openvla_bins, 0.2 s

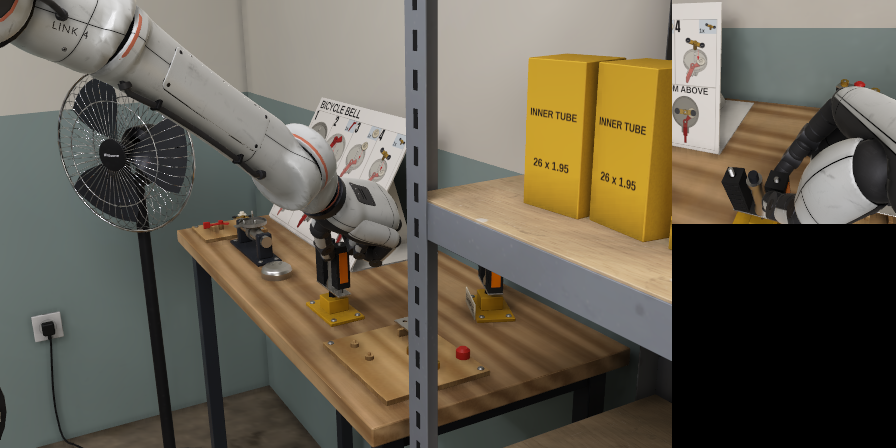R 7 38 1169, -21 58 79, 90 -19 38, 6, tips 22 48 176, 22 86 178, 9 63 91, -14 60 81, -31 58 74. Camera 506, -4 -95 -30

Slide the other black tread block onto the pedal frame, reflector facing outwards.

128 135 130 128 128 128 0 128 128 128 128 128 128 128 128 128 128 128 128 128 128 128
